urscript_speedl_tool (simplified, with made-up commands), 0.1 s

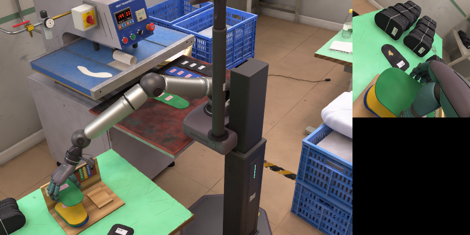R -497 1142 1109, -3 100 -2, -72 -4 -69, 88, tips 15 -12 123, 21 91 125, 4 92 125, -12 90 121, -27 82 111. Base. Camera 1296, -3 58 82, 100 5 0

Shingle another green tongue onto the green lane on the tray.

speedl(in_tool([-0.064, -0.193, -0.088, 0.04, -0.02, -0.05]), a=5)
rq_move(60)
set_thumb([0.000, 0.000, 0.000])
set_index([0.000, 0.000, 0.000])
set_middle([0.000, 0.000, 0.000])
set_ring([0.000, 0.000, 0.000])
set_little([0.000, 0.000, 0.000])
set_base([0.000, 0.000, 0.00])
